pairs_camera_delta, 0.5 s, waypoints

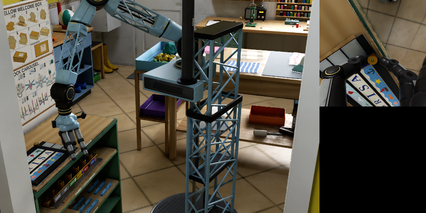R -427 190 1899, 0 92 40, 58 33 -75, 31, tips 0 -28 176, 30 123 159, 0 26 178, -30 125 157. Base. Camera 978, -1 -92 -40

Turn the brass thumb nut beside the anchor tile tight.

position x=+1 y=+0 z=+0 rotation rx=-0.3 ry=-49.5 rz=-21.9 thumb thumb_x=+0 thumb_y=+0 thumb_z=+0 index index_x=+0 index_y=+2 index_z=-2 middle middle_x=+0 middle_y=+0 middle_z=+0 ring ring_x=+0 ring_y=+0 ring_z=+0 | base forward=+0 left=+0 turn_left=+0.0
